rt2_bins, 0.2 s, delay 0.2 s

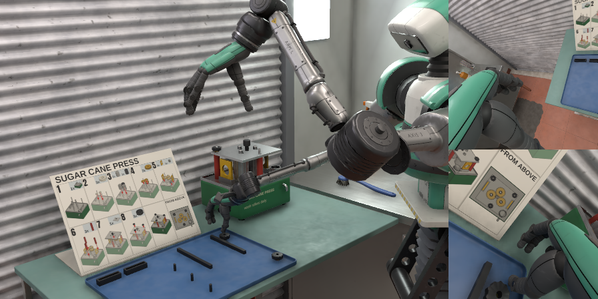R 578 -330 34, 16 -16 -98, 67 -71 22, 44, tips 15 17 124, 24 76 125, 7 77 126, -10 41 66, -21 39 59. L 505 208 526, 0 0 -100, -100 0 0, 96, tips 15 12 123, 21 -106 124, 4 -106 125, -13 -107 122, -28 -104 102. Base. Camera 403 1315 739, 8 -96 -26, -100 -8 -4

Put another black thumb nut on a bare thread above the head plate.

0 119 142 128 141 141 128 138 128 128 128 128 128 128 128 128 128 128 128 128 128 128 128 128 128 128 128 128 128 0 128 128 128 128 128 128 128 128 128 128 128 128 128 128 128 128 128 128
